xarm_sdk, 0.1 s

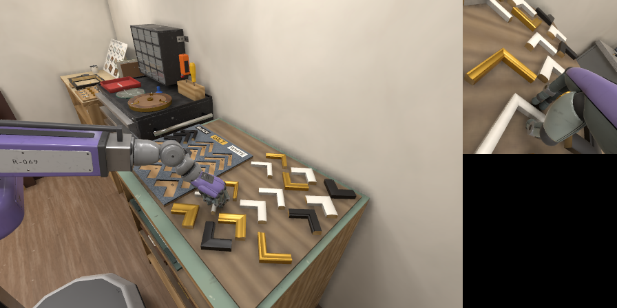R 615 -258 27, 2 -2 -100, 72 -69 2, 25, tips 15 27 122, 24 67 123, 7 67 123, -8 31 79, -18 32 71. Base. Camera 327 -710 590, 51 65 -57, 79 -61 1
arm.set_servo_cartesian([614.8, -257.7, 26.9, 178.6, 0.1, 46.1])
arm.set_gripper_position(225)
arm.move_thumb(15.2, 27.4, 122.4)
arm.move_index(23.7, 66.8, 123.4)
arm.move_middle(6.6, 67.4, 123.4)
arm.move_ring(-8.3, 31.5, 78.6)
arm.move_little(-18.3, 32.0, 70.6)
base.move(0.0, 0.0, 0.0)

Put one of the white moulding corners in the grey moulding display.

arm.set_servo_cartesian([614.8, -257.6, 27.0, 178.6, 0.1, 46.1])
arm.set_gripper_position(103)
arm.move_thumb(16.2, 38.4, 122.3)
arm.move_index(20.7, 56.8, 121.4)
arm.move_middle(3.6, 60.4, 124.4)
arm.move_ring(-8.3, 31.4, 78.3)
arm.move_little(-18.0, 32.1, 70.9)
